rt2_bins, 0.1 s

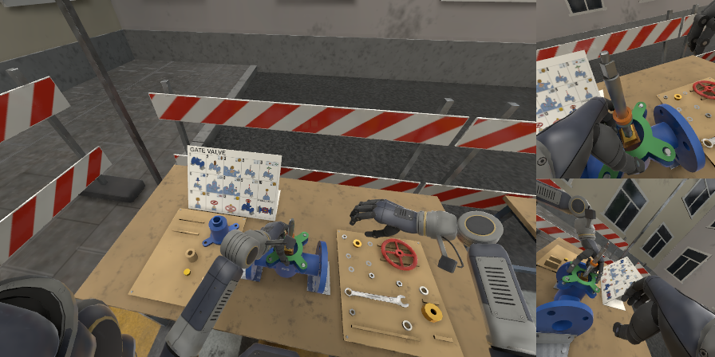R 475 -201 999, 18 42 -89, 34 82 46, 40, tips 15 19 125, 21 74 126, 4 75 125, -12 75 122, -27 77 109. L 430 3 906, 1 -45 -89, -100 0 -1, 61, tips 16 5 124, 15 -98 125, 6 -44 68, -10 -41 61, -22 -40 55. Base. Camera 113 12 1515, 70 12 -70, 17 -99 0

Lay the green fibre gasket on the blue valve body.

0 128 128 128 128 128 128 148 128 128 128 128 128 128 128 128 128 128 128 128 128 128 128 128 128 126 128 128 128 132 128 128 128 128 128 128 128 128 128 128 128 128 128 128 128 128 128 128
